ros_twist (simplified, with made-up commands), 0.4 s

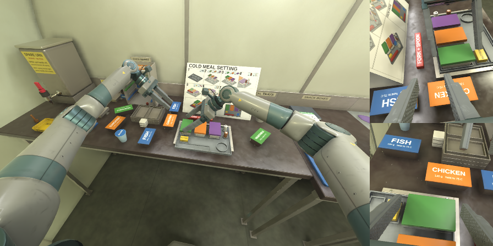R 679 93 60, -1 70 -71, 100 1 -1, 108. L 753 208 114, -1 -71 -70, -100 1 1, 47. Base. Camera 140 15 543, 73 12 -67, 17 -99 0

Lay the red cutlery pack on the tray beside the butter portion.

right_twist: {linear: {x: 0.082, y: -0.211, z: 0.048}, angular: {x: -0.01, y: -0.02, z: -0.91}}
right_gripper: {position: 0.086}
left_twist: {linear: {x: 0.016, y: -0.069, z: -0.017}, angular: {x: 0.02, y: -0.02, z: 0.00}}
left_gripper: {position: 0.047}
cmd_vel: {linear: {x: 0.000, y: 0.000}, angular: {z: 0.000}}
